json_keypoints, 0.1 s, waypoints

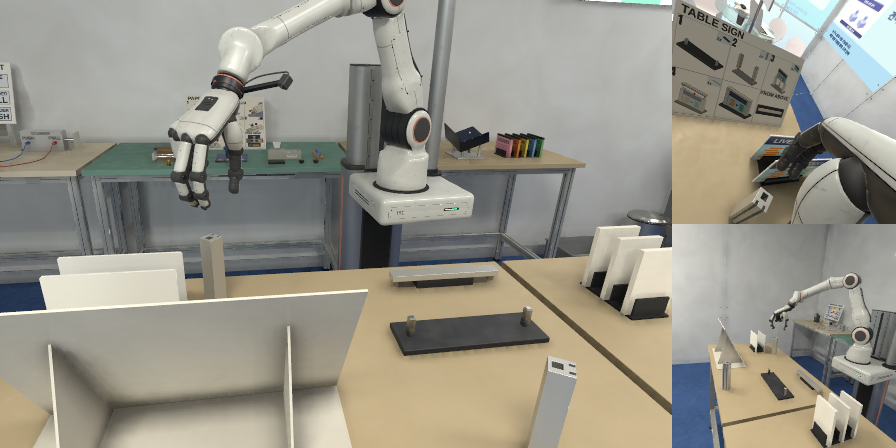R 379 -545 242, -1 2 -100, 73 -68 -2, 75, tips 22 19 176, 33 115 178, 8 116 178, -14 57 93, -31 55 84. Base. Camera 1234 -553 502, -89 27 -36, 27 96 3
{"arm": {"points": [380.4, -547.5, 362.0, 344.6, -512.4, 243.0, 414.2, -577.1, 241.0], "thumb": [21.7, 18.6, 176.4], "index": [33.5, 114.6, 178.0], "middle": [8.5, 115.5, 177.8], "ring": [-14.3, 57.3, 92.9], "little": [-30.6, 55.5, 84.1]}, "base": [0.0, 0.0, 0.000]}

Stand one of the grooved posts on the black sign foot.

{"arm": {"points": [388.5, -561.7, 335.2, 354.7, -526.9, 215.4, 420.1, -597.0, 215.0], "thumb": [21.7, 17.7, 176.6], "index": [33.5, 114.8, 178.0], "middle": [8.5, 115.6, 178.0], "ring": [-14.3, 57.8, 93.9], "little": [-29.4, 55.2, 85.1]}, "base": [0.3, 0.9, 0.000]}
